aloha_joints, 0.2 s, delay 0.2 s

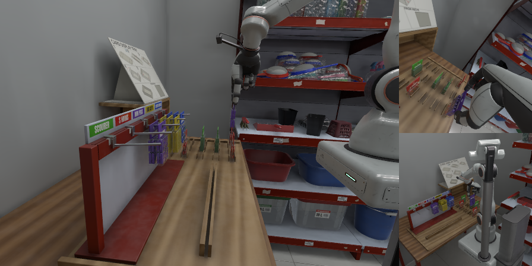R joints 21 -4 124 -61 59 81, 465 -275 285, 7 -1 -100, 1 -100 1, 42, tips 21 23 177, 21 109 178, 9 64 89, -15 61 79, -31 59 72. Torso joints 588. Base. Camera 518 644 356, 9 -97 -24, -99 -10 4
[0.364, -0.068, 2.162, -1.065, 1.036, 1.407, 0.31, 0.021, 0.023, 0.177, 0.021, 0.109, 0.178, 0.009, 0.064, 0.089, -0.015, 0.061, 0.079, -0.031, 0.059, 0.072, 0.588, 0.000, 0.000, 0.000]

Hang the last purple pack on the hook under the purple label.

[0.085, -0.056, 2.164, -1.097, 1.229, 1.557, 0.20, 0.022, 0.033, 0.175, 0.022, 0.098, 0.177, 0.009, 0.064, 0.089, -0.015, 0.062, 0.079, -0.030, 0.059, 0.073, 0.588, 0.000, 0.000, 0.000]
